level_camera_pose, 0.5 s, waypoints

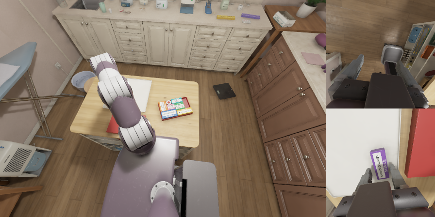R -310 817 520, 0 100 1, -4 1 -100, 53. L -490 641 -308, 0 100 0, 12 0 99, 94. Base. Head -83 62. Camera 885, 0 88 47, 100 0 0
R423704380500600501496501400053 L377660173500600500512500599094 B500500500 E500500

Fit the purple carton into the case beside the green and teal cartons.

R423710380500600501496501400053
